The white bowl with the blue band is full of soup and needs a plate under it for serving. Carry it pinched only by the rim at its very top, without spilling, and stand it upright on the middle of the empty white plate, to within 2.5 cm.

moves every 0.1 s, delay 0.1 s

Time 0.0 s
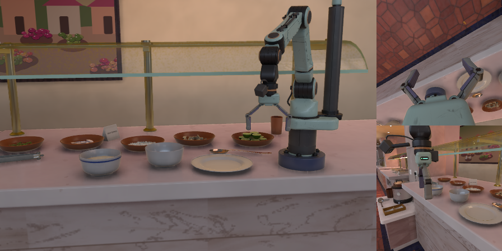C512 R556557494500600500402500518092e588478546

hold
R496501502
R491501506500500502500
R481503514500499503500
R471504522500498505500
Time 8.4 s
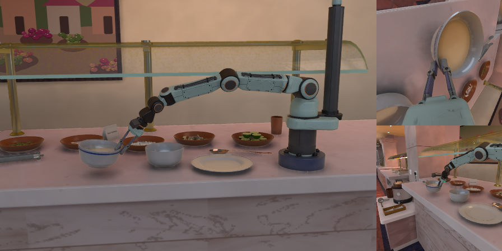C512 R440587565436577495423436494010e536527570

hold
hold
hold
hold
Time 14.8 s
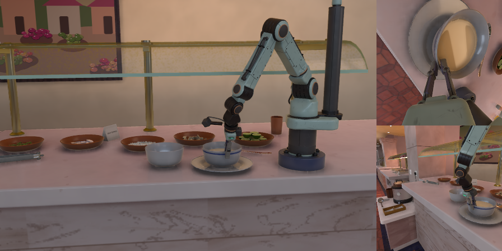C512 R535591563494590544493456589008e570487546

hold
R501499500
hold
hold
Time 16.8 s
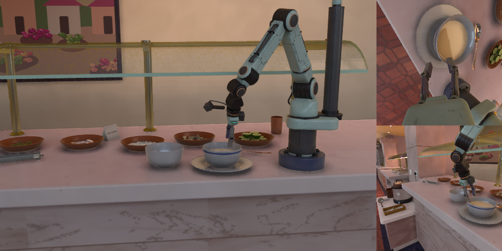C512 R536575555494590544493456589035e578479550

R502475482500500500540
R502483488500500499536
R501491494
hold
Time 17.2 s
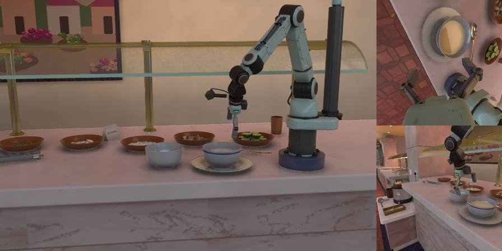C512 R537565549494590544493456589092e584476551

hold
hold
hold
hold
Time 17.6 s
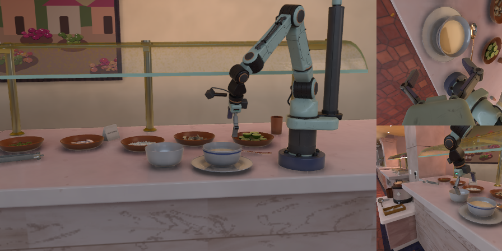C512 R537565549495590544493456589092e584476551

hold
hold
hold
hold
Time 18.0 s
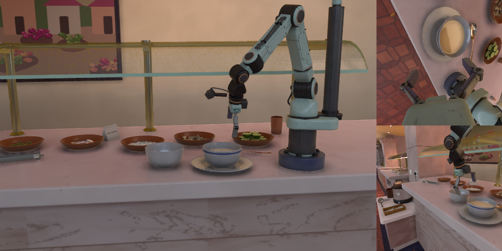C512 R537565549495590544493456589092e584476551

hold
hold
hold
hold
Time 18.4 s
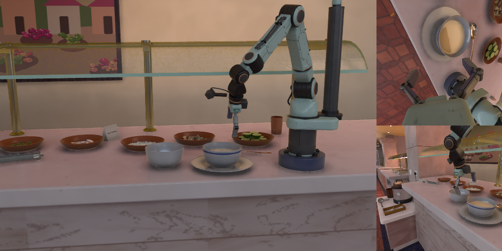C512 R537565549495590544493456589092e584476551

hold
hold
hold
hold
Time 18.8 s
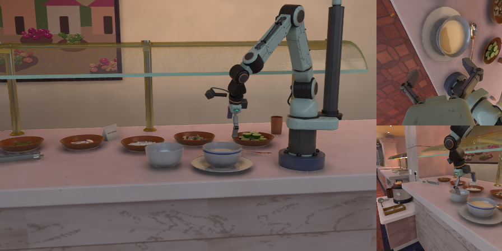C512 R537565549495590544493456589092e584476551

done
